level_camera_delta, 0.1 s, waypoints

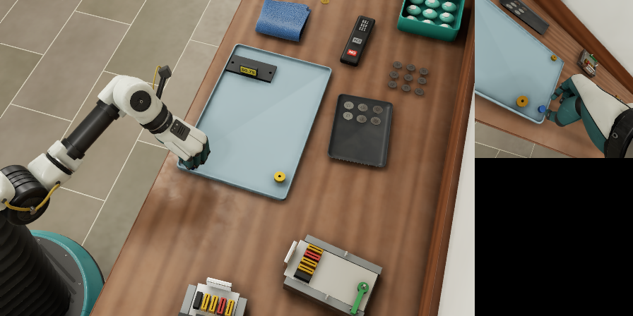R -104 1136 736, 0 100 1, 94 0 -35, 14, tips 15 26 124, 15 67 126, 6 44 74, -10 40 66, -21 39 59. Base. Camera 1192, 0 84 54, 100 0 0

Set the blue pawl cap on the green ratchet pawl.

R494516506498499500500t501500500i500500500m500500500r500499500l500500500 B500500500
